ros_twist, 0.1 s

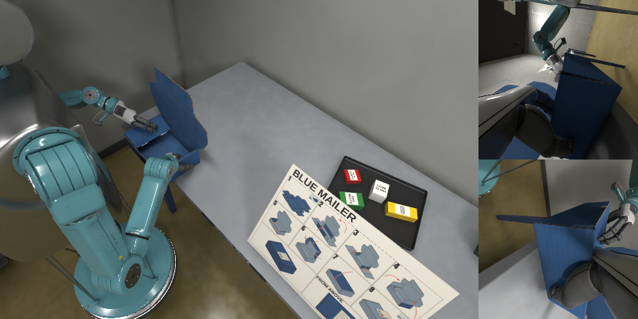R 387 -106 801, 71 -15 -68, 2 98 -19, 4, tips 13 39 123, 21 59 124, 4 57 124. L 374 126 835, 62 -33 -71, 0 91 -42, 55, tips 15 -17 125, 21 -88 126, 4 -87 126. Base. Camera 98 -679 1622, 42 45 -79, 74 -68 1

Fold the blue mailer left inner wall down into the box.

right_twist: {linear: {x: 0.000, y: 0.000, z: 0.000}, angular: {x: 0.00, y: 0.00, z: 0.00}}
right_gripper: {position: 0.000}
right_thumb: {thumb_x: 0.000, thumb_y: 0.000, thumb_z: 0.000}
right_index: {index_x: 0.000, index_y: 0.000, index_z: 0.000}
right_middle: {middle_x: 0.000, middle_y: 0.000, middle_z: 0.000}
left_twist: {linear: {x: 0.021, y: -0.001, z: -0.013}, angular: {x: 0.40, y: -0.16, z: 0.03}}
left_gripper: {position: 0.047}
left_thumb: {thumb_x: 0.000, thumb_y: -0.016, thumb_z: 0.003}
left_index: {index_x: 0.000, index_y: 0.000, index_z: 0.000}
left_middle: {middle_x: 0.000, middle_y: 0.031, middle_z: 0.000}
cmd_vel: {linear: {x: 0.000, y: 0.000}, angular: {z: 0.00}}
